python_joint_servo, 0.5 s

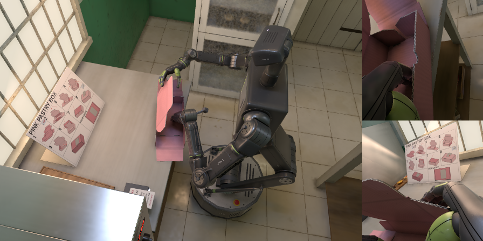R joints 17 41 -15 104 99 -50 14, 469 -129 953, -14 89 -42, 96 23 16, 70, tips 15 5 124, 21 90 126, 4 89 125, -12 90 121, -27 91 109. L joints 31 26 -52 121 37 -85 13, 361 29 815, -8 10 -99, -62 78 13, 96, tips 15 12 123, 21 -104 125, 4 -107 125, -13 -107 122, -28 -104 103. Torso joints 401. Base. Camera 252 847 2075, 8 -56 -83, -98 -21 4
right.servo_j([0.300, 0.711, -0.261, 1.818, 1.729, -0.877, 0.247])
right.gripper.move(0.070)
right.move_thumb(0.015, 0.005, 0.124)
right.move_index(0.021, 0.090, 0.126)
right.move_middle(0.004, 0.089, 0.125)
right.move_ring(-0.012, 0.090, 0.121)
right.move_little(-0.027, 0.091, 0.109)
left.servo_j([0.536, 0.452, -0.904, 2.107, 0.648, -1.492, 0.228])
left.gripper.move(0.096)
left.move_thumb(0.015, 0.012, 0.123)
left.move_index(0.021, -0.104, 0.125)
left.move_middle(0.004, -0.107, 0.125)
left.move_ring(-0.013, -0.107, 0.122)
left.move_little(-0.028, -0.104, 0.103)
torso.move(0.401)
base.move(0.000, 0.000, 0.000)

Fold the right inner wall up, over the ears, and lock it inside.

right.servo_j([0.597, 0.663, -0.349, 1.510, 1.737, -1.052, 0.304])
right.move_thumb(0.015, 0.004, 0.124)
right.move_index(0.021, 0.089, 0.126)
right.move_ring(-0.012, 0.089, 0.121)
right.move_little(-0.027, 0.092, 0.109)
left.servo_j([0.542, 0.445, -0.912, 2.085, 0.654, -1.512, 0.228])
left.move_index(0.022, -0.106, 0.124)
left.move_middle(0.002, -0.108, 0.126)
left.move_little(-0.028, -0.105, 0.102)
